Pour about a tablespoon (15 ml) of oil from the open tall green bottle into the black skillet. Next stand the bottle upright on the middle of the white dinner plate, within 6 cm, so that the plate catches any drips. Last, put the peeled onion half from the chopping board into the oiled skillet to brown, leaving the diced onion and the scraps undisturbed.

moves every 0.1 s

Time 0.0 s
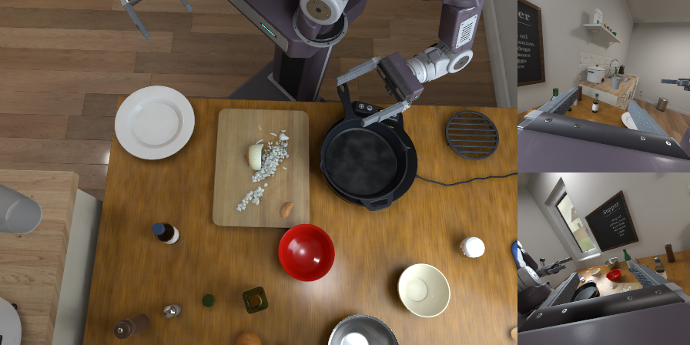C574 R447693402552507415416521450110e434630469 L555696352410507457458508590110e590635394

R499500501 L499499501
R499502500 L499501500
R499506500e500507500 L499506500e500507500
R499513500e501513500 L500513500e500514500
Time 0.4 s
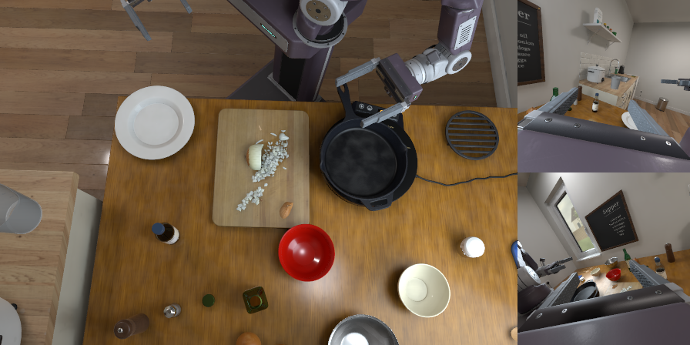C574 R447695402552507415416521450110e434631469 L554698351410507457458508590110e590636394

R499519501e500519500 L500519501e500520500
R500524501e497523499 L499524501e502523499
R500526501e496524499 L499525500e503524498
R499522500e499521499 L499521500e501521499
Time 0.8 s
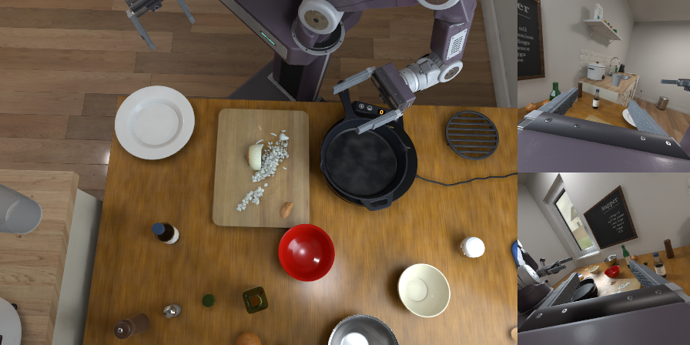C574 R447705403552507415416521450110e433640468 L555708351410507457458508590110e591645393

R499519500e501519500 L499519500e499519500
R499519500e501520500 L499519501e499520500
R499520501e500521500 L500520501e500521500
R499520501e500521500 L500520501e500521500
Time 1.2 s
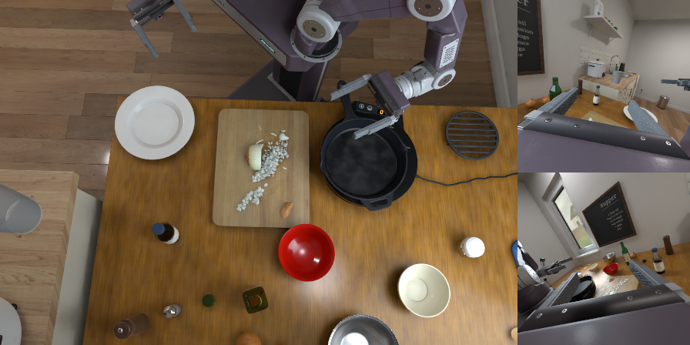C574 R447714402553507415416521450110e433649468 L555717351410507457458508590110e591654393

R500520501e500521500 L499520500e500520500
R500520500e500520500 L499519500e499520500
R499520500e500520500 L499520501e500520500
R499520500e500520500 L499520501e500520500
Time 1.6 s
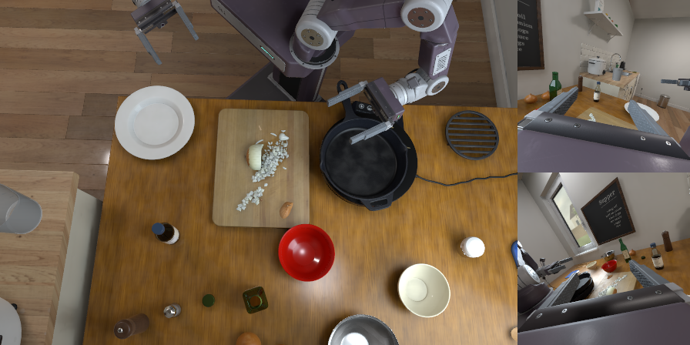C574 R447722402552507415416521450110e433658468 L554726352410507457458508590110e591663393

R499520501e500520500 L499519500e499520500
R500519501e501520501 L500518500e499519500
R499515501e504517501 L500515501e497517502
R499510500e505512502 L499510501e496512502
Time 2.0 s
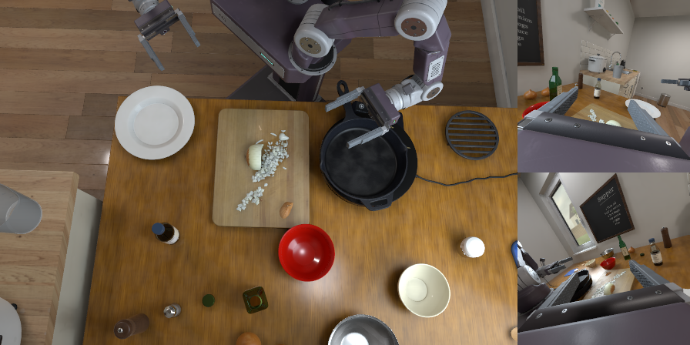C574 R447729402552507415416521450110e434666469 L555732351410507457458508590110e590671393

hold
hold
hold
L500500500
hold
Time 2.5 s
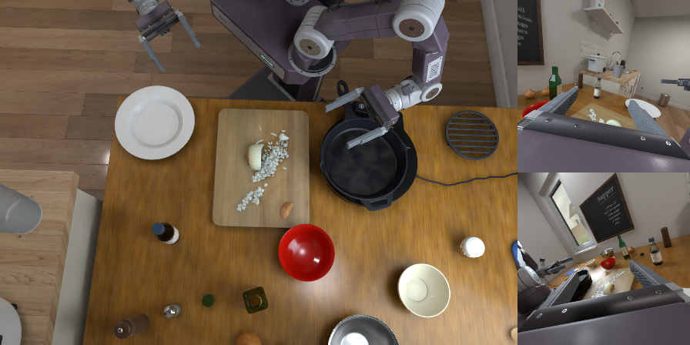C574 R447730402552507415416521450110e434667469 L554733351410507457458508590110e590672394

L499500500500501499500
L497501499498503498500
L495503498497506495500
L493506497495510492500
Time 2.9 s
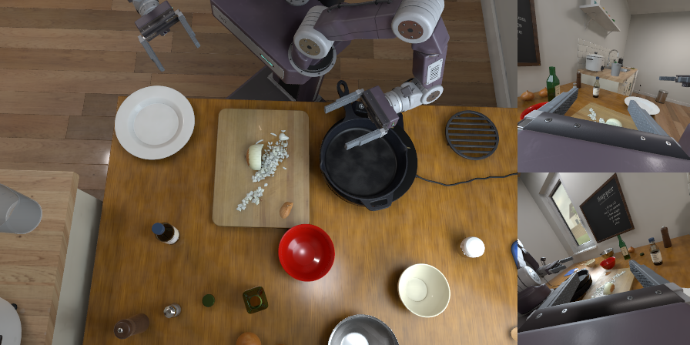C574 R447730402552507415416521450110e434667469 L554734351408509461462511592110e589672392

L491508497493514489500
L489510497490518487500
L489511498488522485500
L489511499488523484500
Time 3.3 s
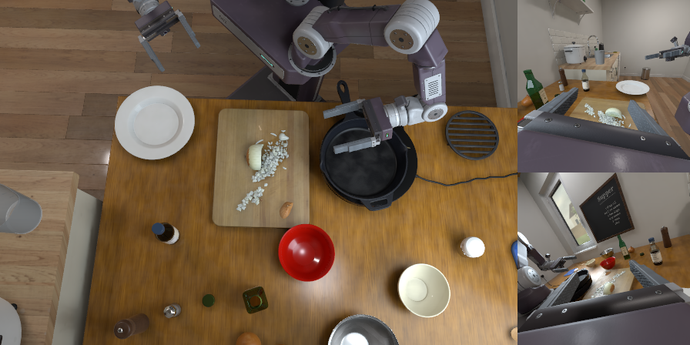C574 R447730402552507415416521450110e434667469 L550738350404523484491529595110e584672385

L490511499488523484500
L491511499488523485500
L492511498488524486500
L493511496487524486500
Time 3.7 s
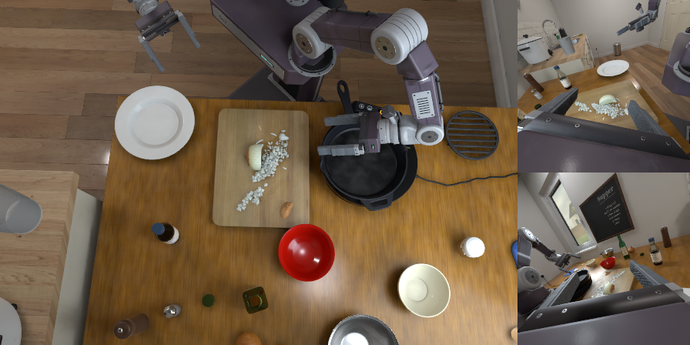C574 R447730402552507415416521450110e434667469 L546742349409541508526542587110e576671378

L494511495487524486500
L494511494488524487500
L493510493488524487500
L493510491487524487500
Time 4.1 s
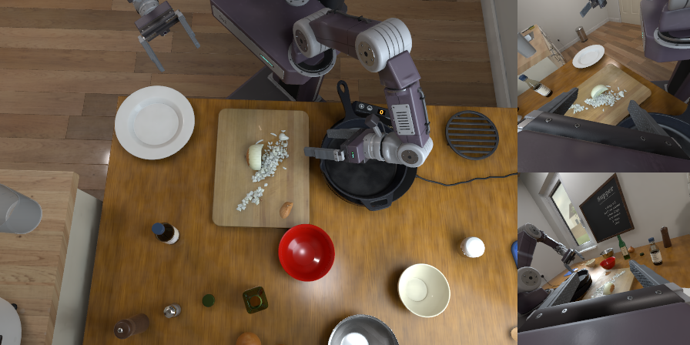C574 R447730402552507415416521450110e434667469 L544747346426561529563547562110e566670372

L493510489487524487500
L493510487488524486500
L492510485488524486500
L491510484487524487500
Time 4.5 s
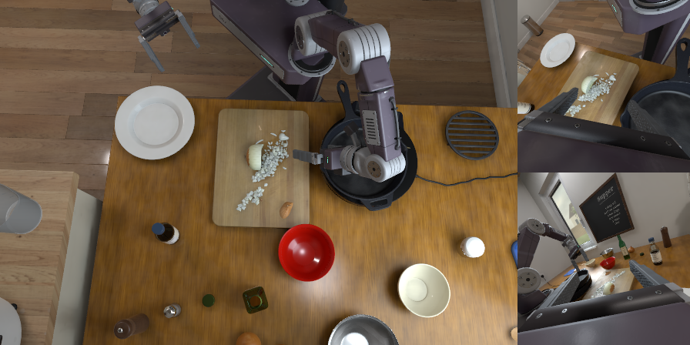C574 R447730402552507415416521450110e434667469 L540752340457581539590538521110e555669369

L491510484487525488500
L491509482487525488500
L491509481487525487500
L490508480488524487500
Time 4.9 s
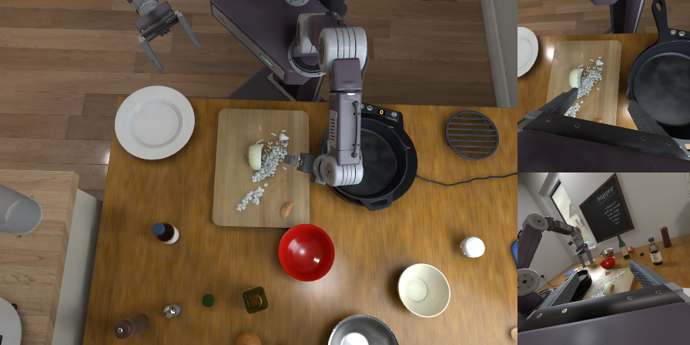C574 R447730402552507415416521450110e434667469 L536757332487594533596520480110e544668368

L490508479488524487500
L492508479488525487500
L493507478488526487500
L493505477489526488500
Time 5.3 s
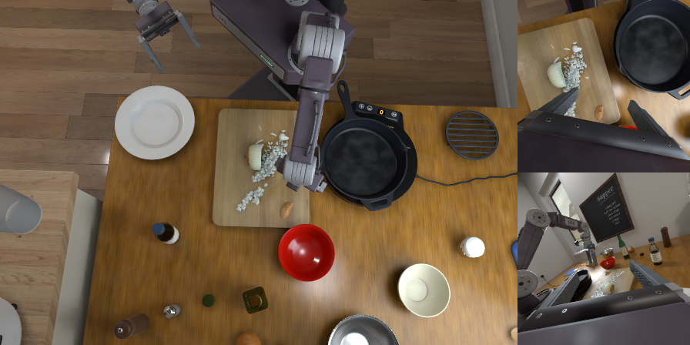C574 R447730402552507415416521450110e434667469 L532761322515598516583496444110e533669369

L492504476490526488500
L493503475490525487500
L493502475491526487500
L493501474492527487500
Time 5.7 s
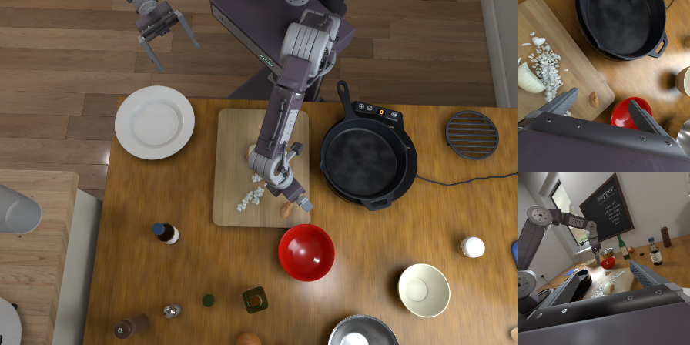C574 R447730402552507415416521450110e434667469 L529762313533594496558476422110e525670370

L492499473492527487500
L491498473493526487500
L490498473494526487500
L488497473494527487500
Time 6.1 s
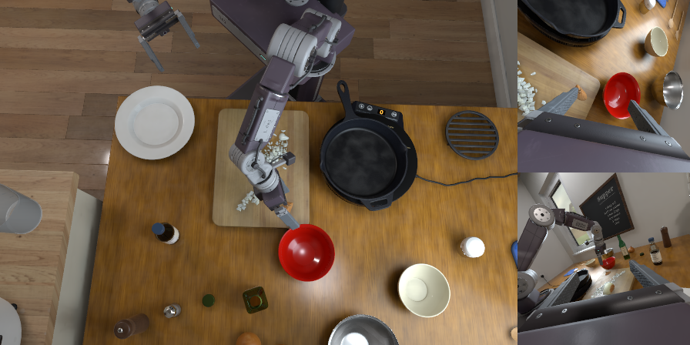C574 R447730402552507415416521450110e434667469 L525762300545584468512459410110e519672370

R501499501 L487496474495527486500
L486496474496526485500
L485496474496526485500
L483496474496526485500
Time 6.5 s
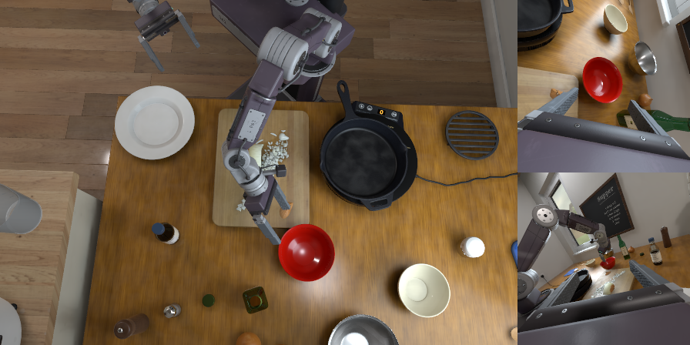C574 R447730402552507415416521450110e434667469 L518761288544572446468456416110e515675370

L482496475497526484500
L481496476497526483500
L480497477497525483500
L480497478497525483500
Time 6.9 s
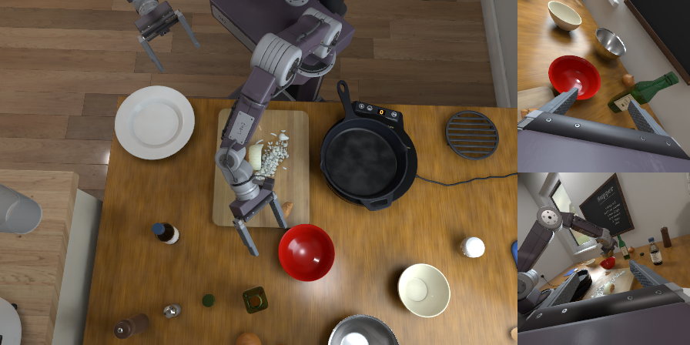C574 R447730402552507415416521450110e434667469 L510760279537561430434464434110e511679368

L480497478497525482500
L480498478497524482500
L481499478496522482500
L485499479496519484500
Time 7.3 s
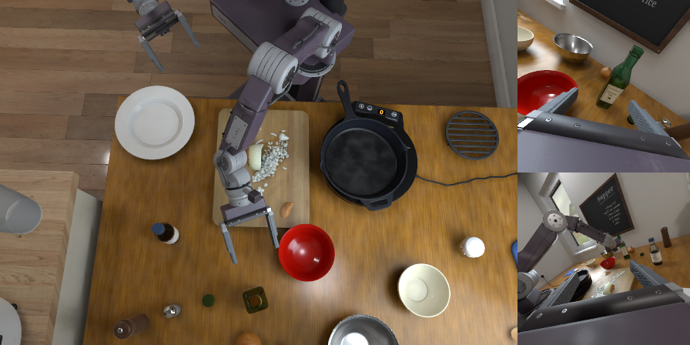C574 R447730402552507415416521450110e434667469 L500760268522548415406487468110e510683366

L490500480497515487500
L496501482497509491500
L500502487498505495500
L502501493
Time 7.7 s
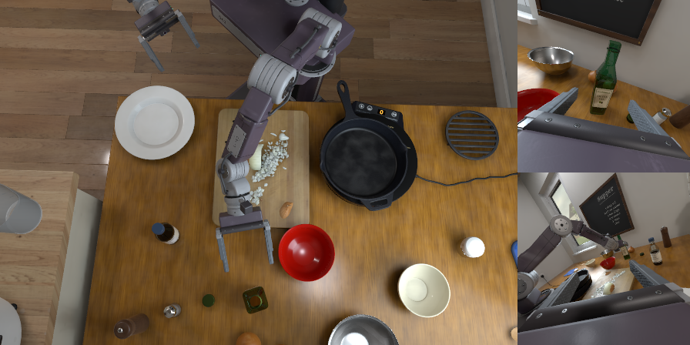C574 R447730402552507415416521450110e434667469 L496761261515543411401500483110e510688362

hold
hold
hold
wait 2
L502498501
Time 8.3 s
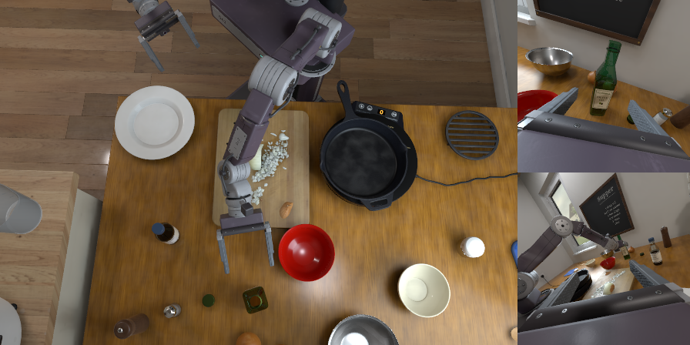C574 R447730402552507415416521450110e434667469 L497761260515542411401500484110e510689362

hold
L501498501
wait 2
L501500498500500500496
L502502493
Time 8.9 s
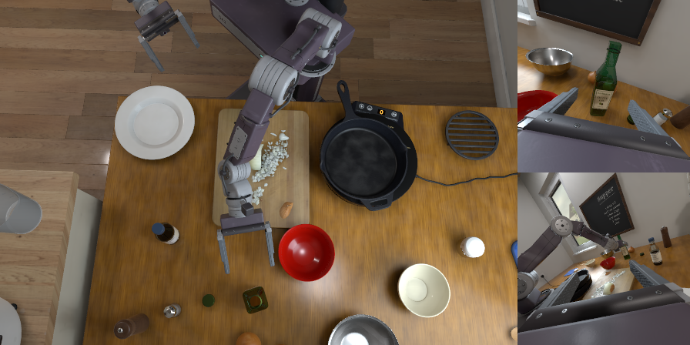C574 R447730402552507415416521450110e434667469 L497761260515542411401500483110e510689362

L504506486
L505510480
L506513472
L506514468
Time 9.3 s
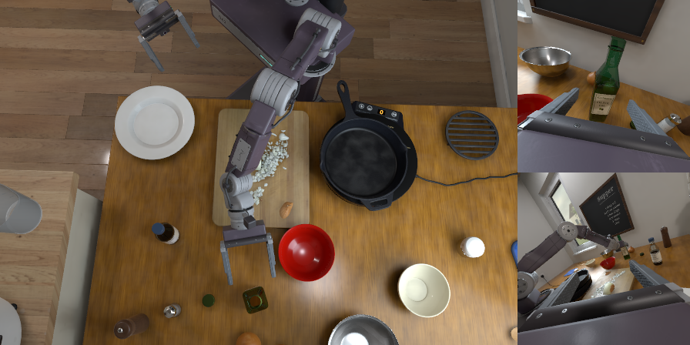C574 R447730402552507415416521450110e434667469 L499765251515543411401500483106e512697357

L506514469499501500500
L505511473
L504508480
L502505486500501501460
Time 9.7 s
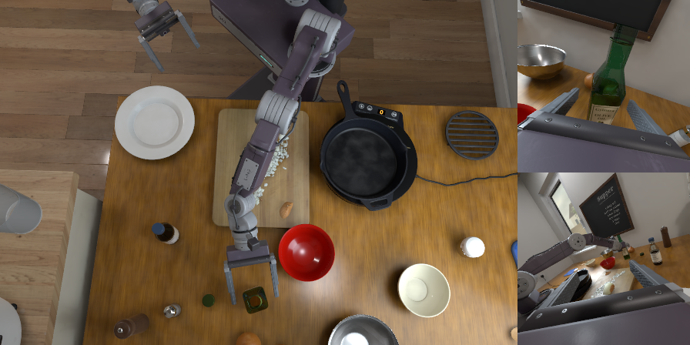C574 R447730402552507415416521450110e435667469 L501770239515542411401500484106e514712352

L502504490500501501460
L502502493500501500460
L501501497499501500460
L500499500499500500460
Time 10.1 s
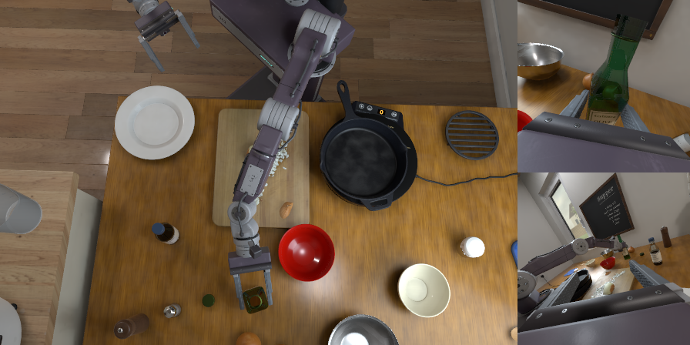C574 R447730402552507415416521450110e434667469 L501772236514542410401500485066e515717351

L500499501500500500460
L500499501500500500490
L500499502500500500490
L500499502500500500490
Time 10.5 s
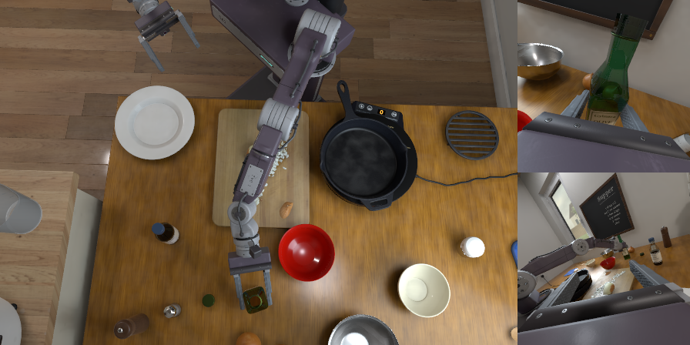C574 R447730402552507415416521450110e434667469 L501772236514542410401500485064e515718351

hold
hold
hold
hold
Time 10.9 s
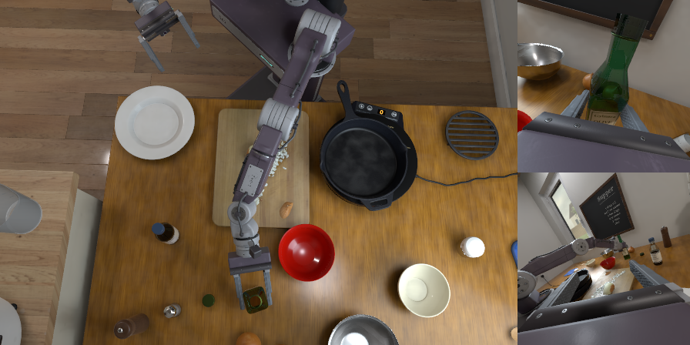C574 R447730402552507415416521450110e434667469 L501772236514542410401500485064e515718351

hold
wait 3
L501494501
L502488500
L507477499499498500500
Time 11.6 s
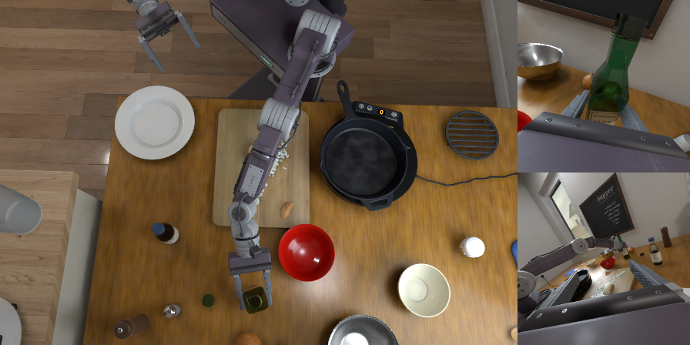C574 R447730402552507415416521450110e434667469 L501771235514543411401500485064e515716351

L513468499498496499500
L525463501497493499500
L537462501496491499500
L548464503496487499500
